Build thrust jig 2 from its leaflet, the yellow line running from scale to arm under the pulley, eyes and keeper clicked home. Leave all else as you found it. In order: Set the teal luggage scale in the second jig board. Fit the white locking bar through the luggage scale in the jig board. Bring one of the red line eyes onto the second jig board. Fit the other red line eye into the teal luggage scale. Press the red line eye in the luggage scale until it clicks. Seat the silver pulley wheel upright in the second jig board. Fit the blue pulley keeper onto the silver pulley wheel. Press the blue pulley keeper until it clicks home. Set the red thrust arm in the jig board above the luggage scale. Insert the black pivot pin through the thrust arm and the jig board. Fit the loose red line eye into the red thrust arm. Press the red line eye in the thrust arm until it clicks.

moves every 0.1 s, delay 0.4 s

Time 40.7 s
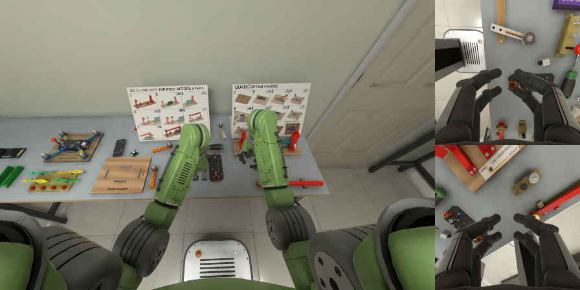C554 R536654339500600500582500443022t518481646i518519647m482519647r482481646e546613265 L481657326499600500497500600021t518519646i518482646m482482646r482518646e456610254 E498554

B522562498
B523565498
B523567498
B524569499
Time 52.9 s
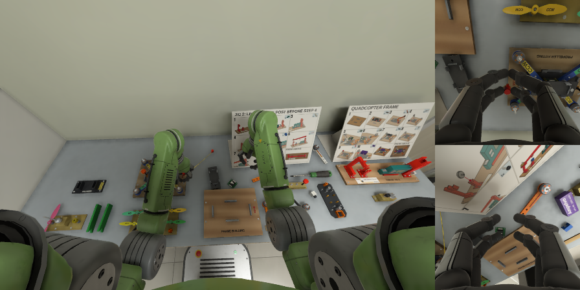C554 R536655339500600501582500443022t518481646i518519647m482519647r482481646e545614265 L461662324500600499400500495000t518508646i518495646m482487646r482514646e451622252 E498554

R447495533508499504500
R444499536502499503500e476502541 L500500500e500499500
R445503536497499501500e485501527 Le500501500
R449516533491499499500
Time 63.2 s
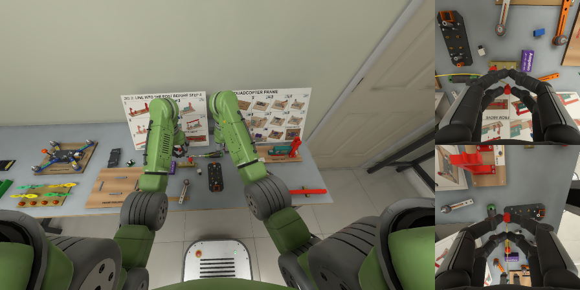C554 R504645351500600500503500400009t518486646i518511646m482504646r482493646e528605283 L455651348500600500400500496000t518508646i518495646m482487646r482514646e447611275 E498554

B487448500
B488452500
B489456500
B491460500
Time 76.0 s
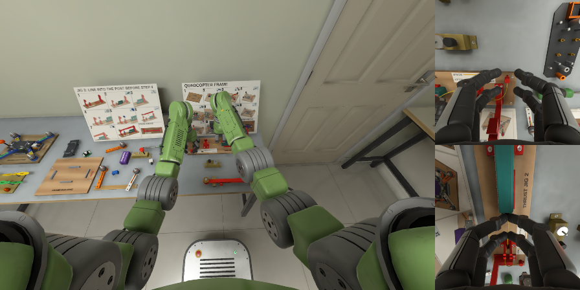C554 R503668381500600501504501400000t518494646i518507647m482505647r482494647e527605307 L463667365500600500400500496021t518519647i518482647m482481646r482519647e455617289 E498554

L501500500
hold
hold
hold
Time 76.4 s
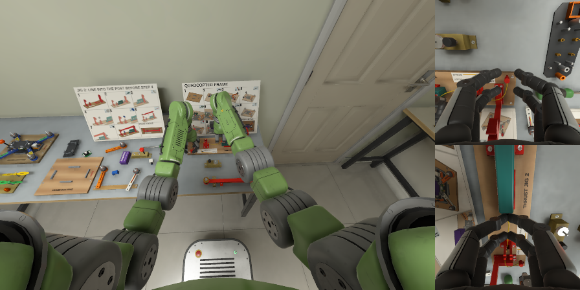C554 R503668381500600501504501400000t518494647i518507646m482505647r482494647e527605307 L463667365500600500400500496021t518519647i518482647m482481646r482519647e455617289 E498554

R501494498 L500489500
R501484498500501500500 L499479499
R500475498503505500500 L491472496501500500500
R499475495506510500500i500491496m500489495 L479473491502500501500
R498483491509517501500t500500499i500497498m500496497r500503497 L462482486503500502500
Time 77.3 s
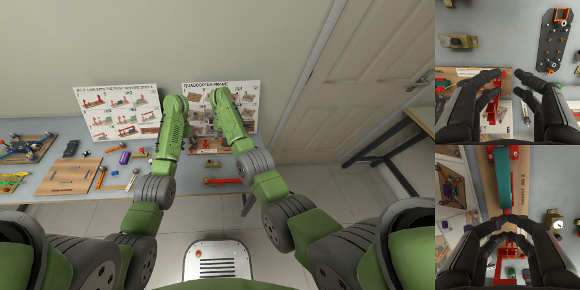C554 R502660380500600505497505400000t518495646i518507646m482505647r482494647e527605304 L459657363499600502400500496021t518519647i518482647m482481646r482519647e453613287 E498554

R497498488508529502500 L441500482505500503500
R497497489508530502500i500502500 L445500483505500503500
R498498489508530502500 L452500485505500503500
R497499488507530502500 L465500488
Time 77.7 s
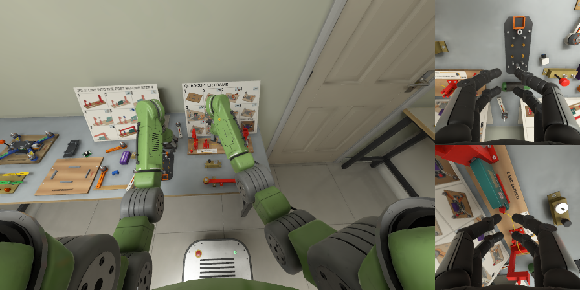C554 R501658376505597522457522413027t518478647i518521647m482521647r482480647e527616292 L432656356496599510400497496021t518519647i518482647m482481646r482519647e444617276 E498554

R497499488507530502500 L476499492502500501500
R498499489507530502500 L489499496501500501500
R498499489507530502500 L497499498
R498498489507530502500
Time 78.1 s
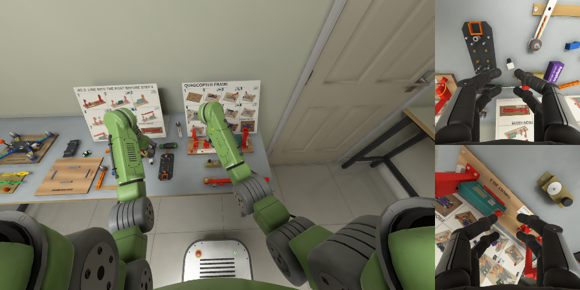C554 R500657372514595530424529442032t518476646i518524647m482524647r482476647e525620287 L410655350494598517400494495021t518519647i518482647m482481646r482519647e438619270 E498554

R497498489507529502500
R497499489508529502500
R497500489509529501500
R497499489510529501500
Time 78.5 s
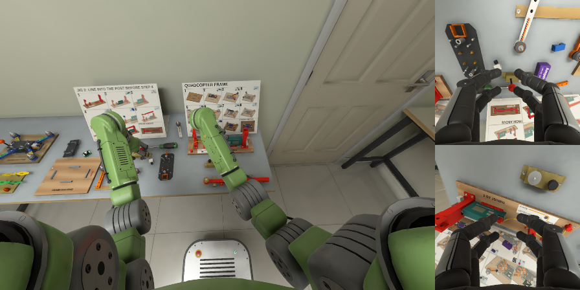C554 R499657368524592531406530483032t518476646i518524647m482524647r482476647e522621285 L406656349493598518400494495021t518519647i518482647m482481646r482519647e438619270 E498554

R498500488511529502500
R498500488511529501500
R497500489511529500500
R497500489511528499500
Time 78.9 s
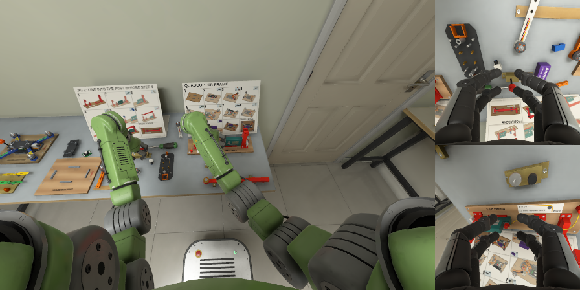C554 R498657364534589530406528521032t518476646i518524647m482524647r482476647e520622284 L406656349493598518400494495021t518519647i518482647m482481646r482519647e438619270 E498554

R497500489512528498500
R497501488512528497500
R497501488512528497500
R497503488511528495500
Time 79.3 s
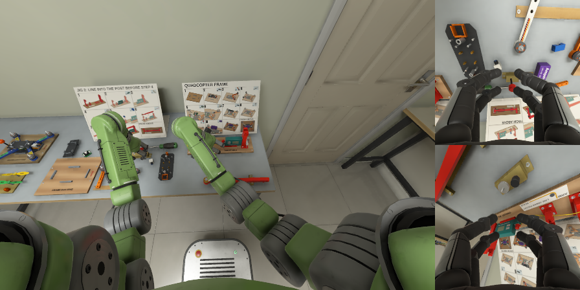C554 R497657359545585527424520562032t518476646i518524647m482524647r482476647e516621284 L406655349493598518400493495021t518519647i518482647m482481646r482519647e438619270 E498554

R497505489510527493500
R497509489508525491500
R499513490506521490500
R504516493503513493500
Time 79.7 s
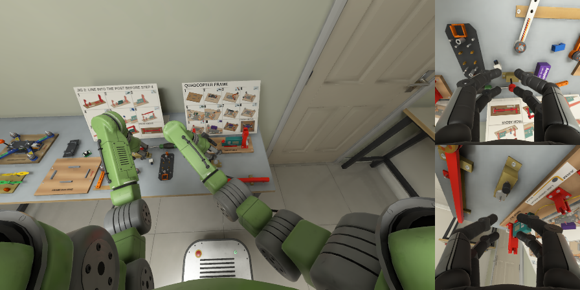C554 R496657355558579520456509589032t518476646i518524647m482524647r482476647e511618285 L406656349493598518400494495021t518519647i518482647m482481646r482519647e438619270 E498554

R508517496
R507511498
R504503499500500501500
hold
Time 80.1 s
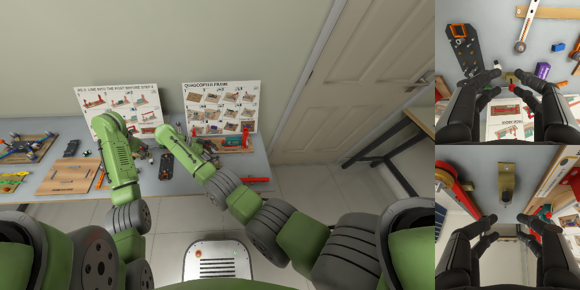C554 R495662350574567504494500600032t518476646i518524647m482524647r482476647e502610292 L406656349493598518400493495021t518519647i518482647m482481646r482519647e438620270 E498554

hold
hold
hold
hold
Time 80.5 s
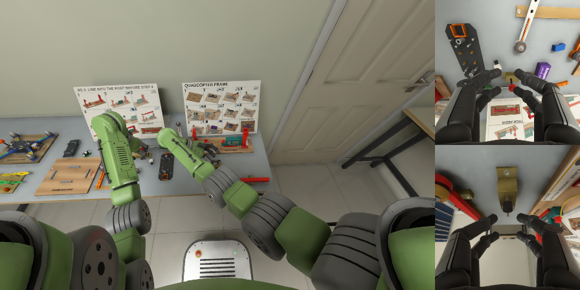C554 R497666350574567503496500600032t518476646i518524647m482524647r482476647e502612292 L406655349493598518400493495021t518519647i518482647m482481646r482519647e438619270 E498554

hold
hold
R504504499
R507510499
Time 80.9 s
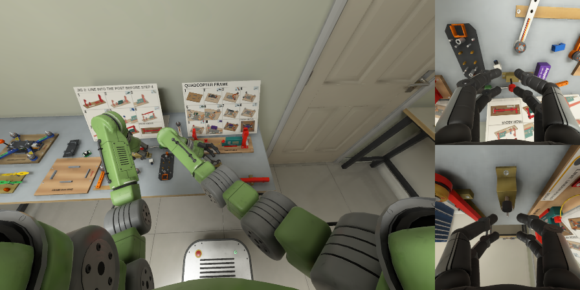C554 R497666350574567503496500600032t518476646i518524647m482524647r482476647e502612292 L406656349493598518400494495021t518519647i518482647m482481646r482519647e438619270 E498554

R509513499
R507511499
R505506499
hold
hold
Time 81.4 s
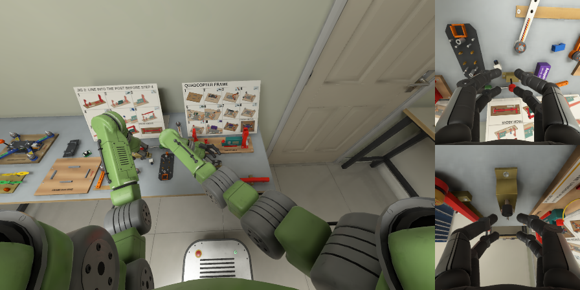C554 R498669350574567502496500600032t518476646i518524647m482524647r482476647e503613292 L406656349493598518400494495021t518519647i518482647m482481646r482519647e438619270 E498554

Rt500503500i500497500m500496500r500504500
Rt500508500i500495500m500494500r500506500
Rt500507500
Ri500495500m500494500r500506500
Rt500499500i500495500m500494500r500505500
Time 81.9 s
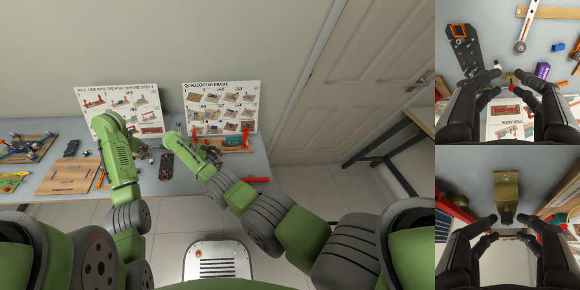C554 R500671350574567503496500600032t518476646i518524647m482524647r482476647e504615292 L406656349493598518400494495021t518519647i518482647m482481646r482519647e438619270 E498554

Rt500503499i500496499m500495499r500504499
Rt500508497i500491496m500492496r500508496
Rt500512496i500486494m500488494r500512494
Rm500489495r500511495
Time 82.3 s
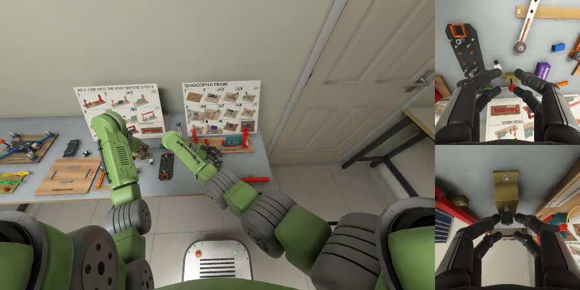C554 R500671350574567503496500600022t518481647i518519647m482517647r482484647e504615292 L406656349493598518400494495021t518519647i518482647m482481646r482519647e438619270 E498554

Ri500488496m500495498r500505498
Rt500505499i500494499m500503502r500497502
hold
Ri500493498
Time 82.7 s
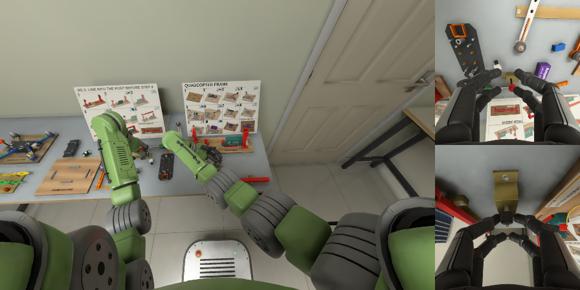C554 R500671350574567503496500600019t518483646i518518646m482507643r482493643e504615292 L406656349493598518400494495021t518519647i518482647m482481646r482519647e438619270 E498554

Rt500506498m500501500
R501493499
R501487499
R501483499
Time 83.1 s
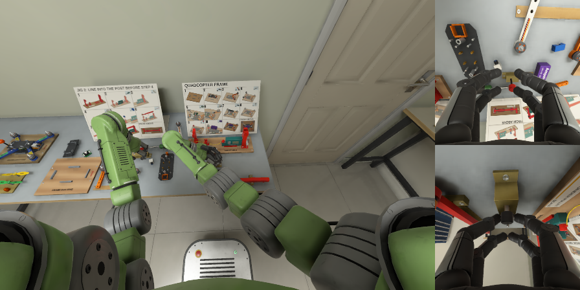C554 R500671350574567503496500600020t518483647i518518647m482509644r482491644e504615292 L406656349493598518400494495021t518519647i518482647m482481646r482519647e438619270 E498554

R502483498500499500500
R501483498498496500500
R501484499494492501500
R500483501490486501500
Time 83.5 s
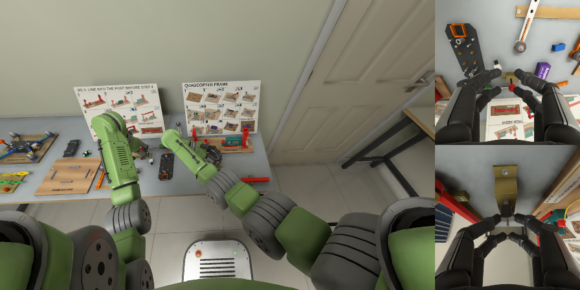C554 R499667350574567503496500600019t518483647i518518647m482509644r482491644e505614291 L406656349493598518400494495021t518519647i518482647m482481646r482519647e438619270 E498554

R499483503487481501500
R498483504484478501500
R498486504483476501500t500507497i500491497m500498499r500502499
R498490504483475501500t500508497i500489496m500497499r500504498
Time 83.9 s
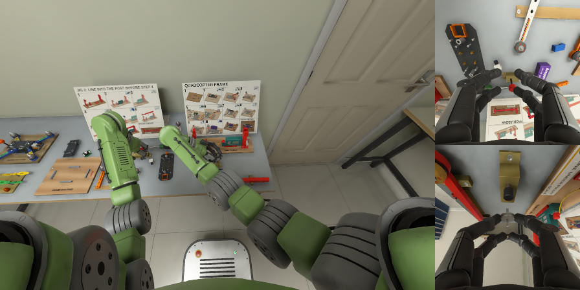C554 R499661351573568506484508598019t518483647i518518647m482509644r482491644e506612290 L406656349493598518400494495021t518519647i518482647m482481646r482519647e438619270 E498554

R497495503484474500500t500509496i500487495m500495498r500505497
R498497504484474499500t500509497i500486495m500495498r500505498
R498499504485474499500t500511496i500484494m500494497r500506498
R498499504485474499500m500494497r500506498
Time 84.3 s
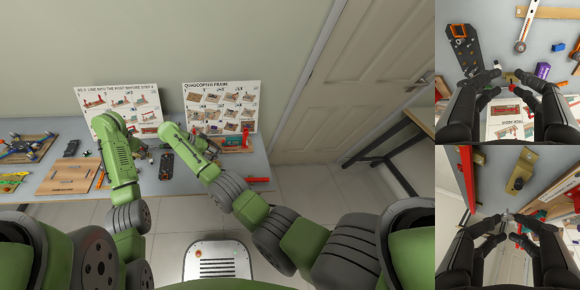C554 R498656353569572513456527586019t518484646i518518647m482509644r482491644e507610288 L406656349493598518400494495021t518519647i518482647m482481646r482519647e438619270 E498554

R498500504485474498500
R498499504485474498500
R498499504486474498500i500483494
R498500504487473497500
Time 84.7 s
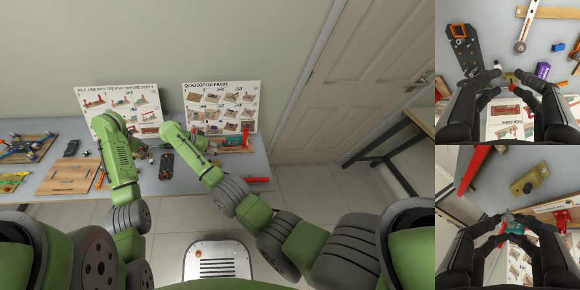C554 R496655355562575522427546551018t518484646i518518646m482506643r482494643e510612285 L406656349493598518400494495021t518519647i518482647m482481646r482519647e438619270 E498554

R498500504488473496500
R498500504489473495500
R498500504489473494500
R498501504489472494500
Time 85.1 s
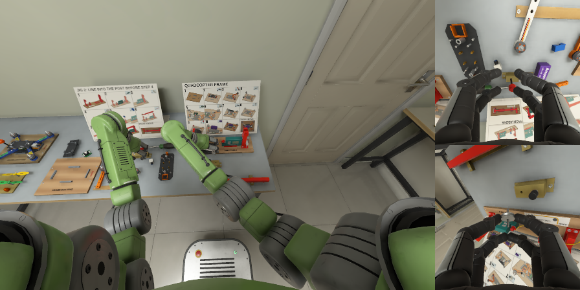C554 R495655357556578527417554515018t518484646i518518646m482506643r482494643e511613284 L406656349493598518400494495021t518519647i518482647m482481646r482519647e438619270 E498554

R498500504489472495500
R498500504490472494500
R498499504490472493500
R498499504491472492500
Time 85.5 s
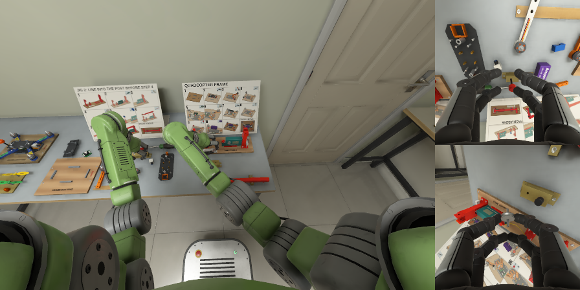C554 R493656360548580536426559467018t518484646i518518646m482506643r482494643e514615281 L406656349493598518400494495021t518519647i518482647m482481646r482519647e438619270 E498554

R499499504493474492500
R500500502496484495500
R500499501499494499500
R500499499500499500500t500509496i499486495m500497498r500503498
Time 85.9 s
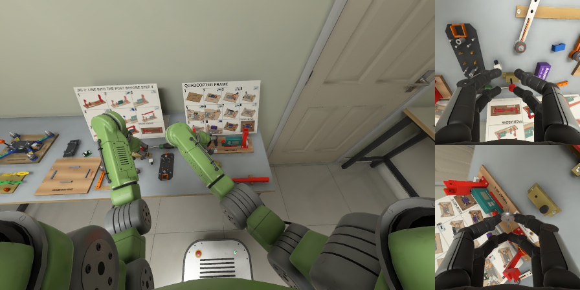C554 R492656362541581541449558437018t518484646i518518646m482506643r482494643e516616279 L406656349493598518400494495021t518519647i518482647m482481646r482519647e438619270 E498554

Rt500506498i499492497m500501501r500498501
R501499499t500504498i499493498m500503501r500497501
Ri499493498
Ri499493498
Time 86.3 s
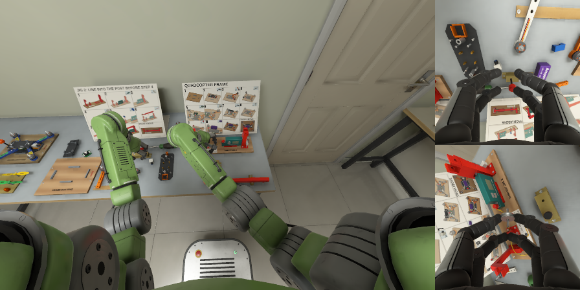C554 R491656364537581545466557425018t518484646i518518646m482506643r482494643e518617278 L406656349493598518400494495021t518519647i518482647m482481646r482519647e438619270 E498554

Ri499493498
R502499500
hold
hold
